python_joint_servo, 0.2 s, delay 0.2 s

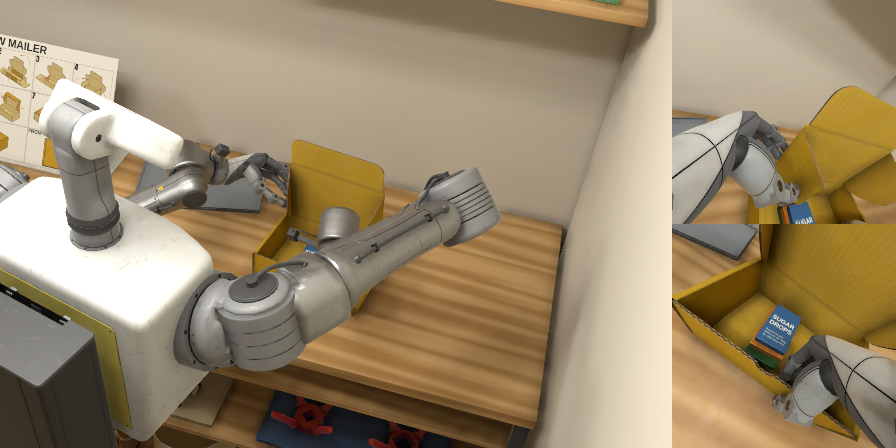R joints 86 39 -122 109 47 -40 105, 553 -74 815, -35 2 -94, 92 17 -35, 5, tips 16 36 132, 23 56 131, 6 58 130, -11 59 129. L joints 21 29 -29 112 31 -48 81, 657 86 955, 15 -84 -51, -98 -21 6, 45, tips 13 -19 134, 25 -80 136, 6 -80 135, -11 -80 131. Torso joints 767. Base. Camera -522 -645 2111, 66 34 -67, 50 -86 6
right.servo_j([1.505, 0.679, -2.129, 1.909, 0.818, -0.700, 1.836])
right.gripper.move(0.005)
right.move_thumb(0.016, 0.036, 0.132)
right.move_index(0.023, 0.056, 0.131)
right.move_middle(0.006, 0.058, 0.130)
right.move_ring(-0.011, 0.059, 0.129)
left.servo_j([0.362, 0.511, -0.505, 1.950, 0.538, -0.842, 1.415])
left.gripper.move(0.045)
left.move_thumb(0.013, -0.019, 0.134)
left.move_index(0.025, -0.080, 0.136)
left.move_middle(0.006, -0.080, 0.135)
left.move_ring(-0.011, -0.080, 0.131)
torso.move(0.767)
base.move(0.000, 0.000, 0.000)

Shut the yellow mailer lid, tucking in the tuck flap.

right.servo_j([1.490, 0.668, -2.138, 1.880, 0.849, -0.671, 1.816])
right.gripper.move(0.000)
right.move_thumb(0.017, 0.054, 0.126)
right.move_index(0.024, 0.057, 0.131)
right.move_middle(0.006, 0.063, 0.133)
right.move_ring(-0.011, 0.065, 0.132)
left.servo_j([0.400, 0.466, -0.533, 1.906, 0.498, -0.846, 1.436])
left.gripper.move(0.000)
left.move_thumb(0.017, -0.054, 0.124)
left.move_index(0.024, -0.061, 0.130)
left.move_middle(0.006, -0.071, 0.133)
left.move_ring(-0.011, -0.074, 0.131)
